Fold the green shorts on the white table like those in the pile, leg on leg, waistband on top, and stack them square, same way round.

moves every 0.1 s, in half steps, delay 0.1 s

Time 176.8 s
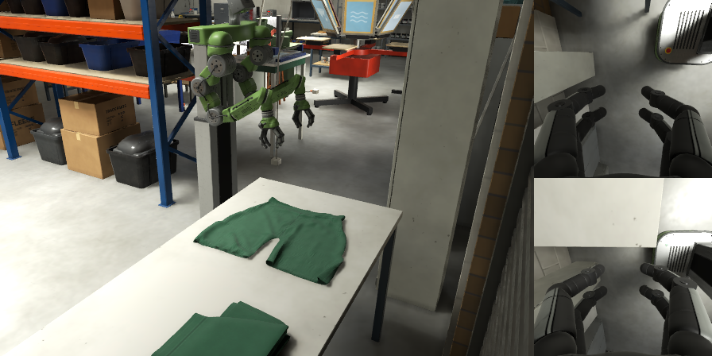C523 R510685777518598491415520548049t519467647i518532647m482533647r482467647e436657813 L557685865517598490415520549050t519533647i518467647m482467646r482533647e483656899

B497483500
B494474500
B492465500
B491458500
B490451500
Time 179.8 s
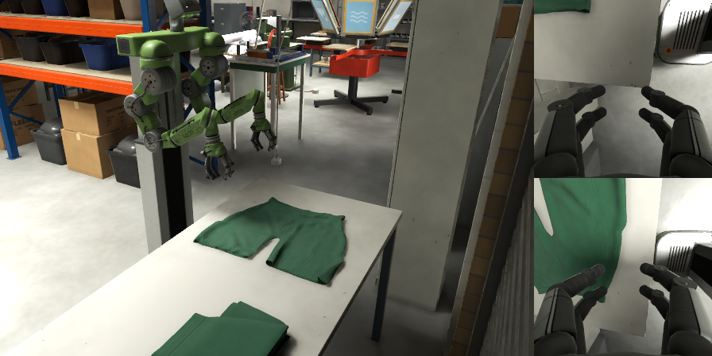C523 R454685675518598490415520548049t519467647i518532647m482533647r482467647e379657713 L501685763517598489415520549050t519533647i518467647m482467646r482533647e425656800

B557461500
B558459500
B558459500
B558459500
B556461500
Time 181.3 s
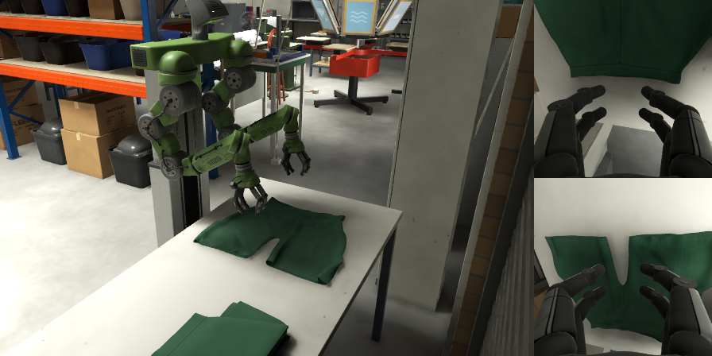C523 R488685603518598491415520548049t519467647i518532647m482533647r482467647e414657639 L535685691517598490415520549050t519533647i518467647m482467646r482533647e460656726

hold
hold
hold
hold
hold
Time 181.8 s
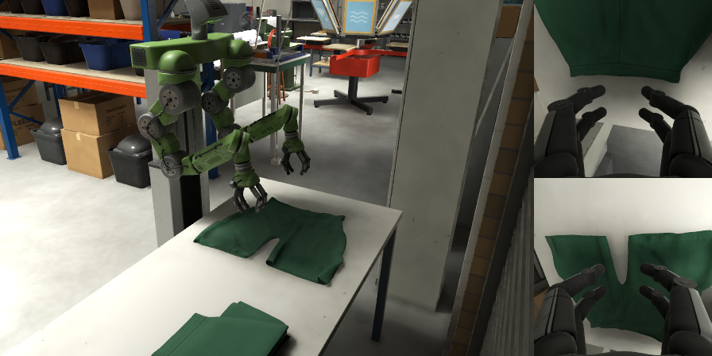C523 R488685604518598490415520548049t519467647i518532647m482533647r482467647e414657639 L535685692517598490415520549050t519533647i518467647m482467646r482533647e460656726

hold
hold
R510498493 L507498496
R526498483501500501500 L519498488501500501500
R541498471501500504500 L531498481503500503500
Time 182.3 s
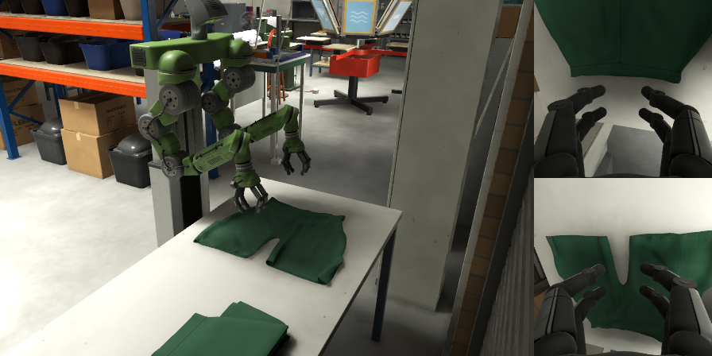C523 R489685603518598491415520548049t519467647i518532647m482533647r482467647e415657639 L536685692517598490415520549050t519533647i518467647m482467646r482533647e461656726

R553500463503500506500 L539500477503500506500
R561498457503500506500 L546498472503500506500
R566496456501500504500 L547498471503500506500
R564496454501500504500 L547496471504500504500
R564496454503500503500 L546496472504500504500
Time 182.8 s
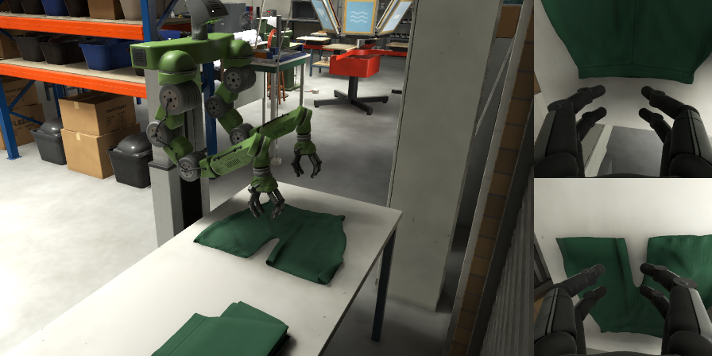C523 R504685593512599493414514549049t519467647i518532647m482533647r482467647e432654631 L547685685511599493414514549050t519533647i518467647m482467646r482533647e474654720

R563496456503500503500 L546496470501500504500
R564496457501500504500 L546498470501500504500
R566498456503502506500 L547498471503500503500
R564498454501502504500 L546496472503500503500
R564496454501500504500 L546496472503500506500
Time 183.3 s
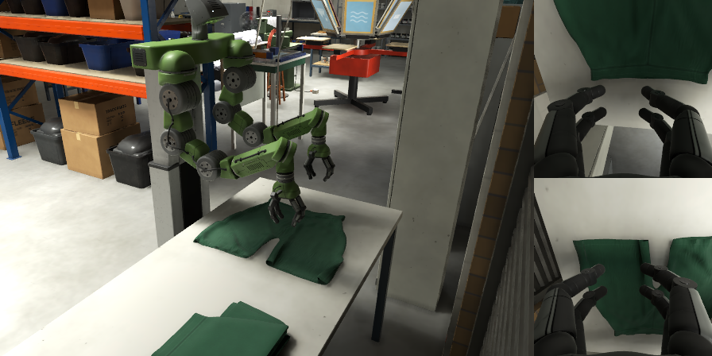C523 R522685581506600497414507550049t519467647i518532647m482533647r482467647e452649619 L560685677507600496414508550050t519533647i518467647m482467646r482533647e489650712

R564496457503500503500 L546496472503500506500
R566496456503500503500 L547496471501500504500
R564498454501500504500 L547498471503500503500
R564498454501500504500 L547498471503500503500
R564498457503500503500 L544496471503500503500
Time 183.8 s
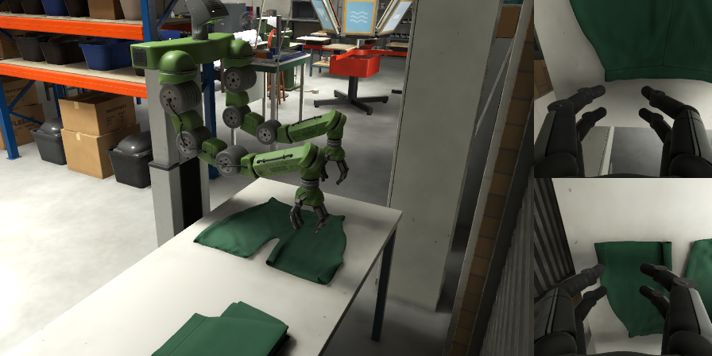C523 R537684570502600499413502550049t519467647i518532647m482533647r482467647e471640608 L571684670502600499413502550050t519533647i518467647m482467646r482533647e504644705

R563496459501500501500 L543496472501500504500
R556496463500500503500 L539496477501500504500
R543496470 L530496482503500503500
R531496478500500500500 L520496486501500501500
R516498490 L510496493
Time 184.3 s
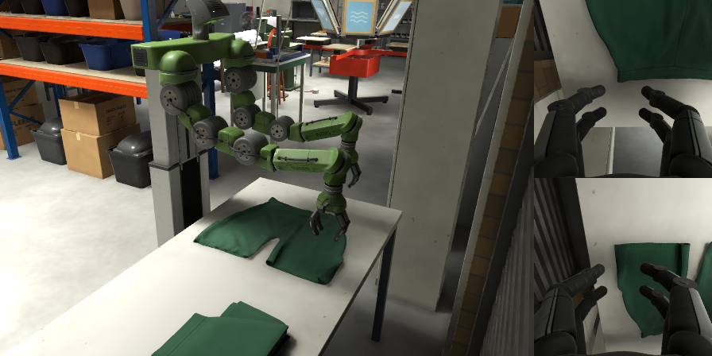C523 R553684559497600501413497549049t519467647i518532647m482533647r482467647e487624598 L583684663497600502413497550050t519533647i518467647m482467646r482533647e516637698

hold
hold
hold
hold
hold
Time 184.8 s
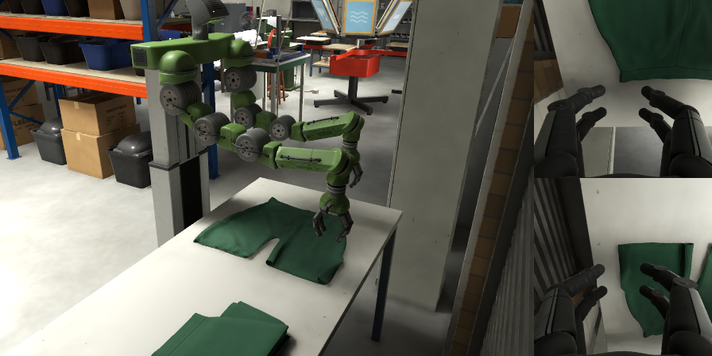C523 R555684558498600501413497550049t519467647i518532647m482533647r482467647e489620597 L584684662497600501413497550050t519533647i518467647m482467646r482533647e518637697

R496498501
hold
hold
hold
R494500503 L497502500
R496510504e503506497 L499512501e506514497
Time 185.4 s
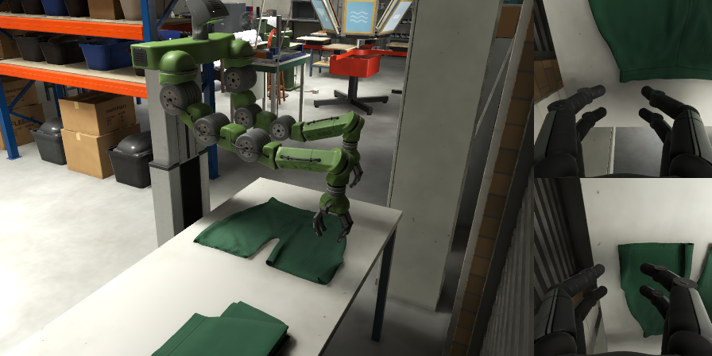C523 R555684558498600501413497550049t519467647i518532647m482533647r482467647e489620597 L584684662497600501413497550050t519533647i518467647m482467646r482533647e518637697

R497526503e504522499 L499524501e506530497
R497540503e504536496 L497540503e504542499
R496548501e503542497 L499548501e503546497
R496552501e503542497 L497554500e501548499
R496548501e503542497 L497548500e503546497
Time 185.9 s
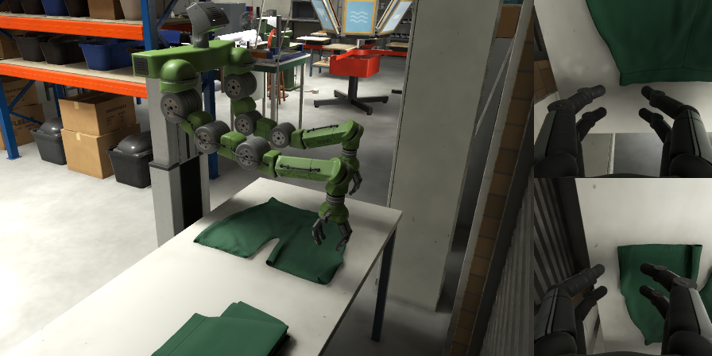C523 R555692558497600501413497549049t519467647i518532647m482533647r482467647e489628597 L584692662497600501413497550050t519533647i518467647m482467646r482533647e518645697

R496544501e506542497 L496546501e503546497
R496544501e504542499 L499544501e504546499
R497542503e504542499 L499544501e504546499
R497544503e504542499 L499544501e504546499
R497542503e503542497 L499544501e503544497
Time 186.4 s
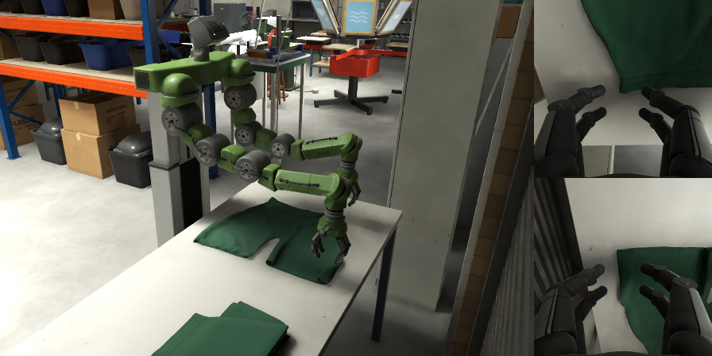C523 R555706558498600501413497550049t519467647i518532647m482533647r482467647e489640597 L584706662497600501413497550050t519533647i518467647m482467646r482533647e518657697

R496544501e503542497 L497544500e503544497
R496542501e503540497 L497540500e503544497
R496534501e503538497 L497534503e504540499
R497522503e503530497 L497522503e504530499
Re504514496
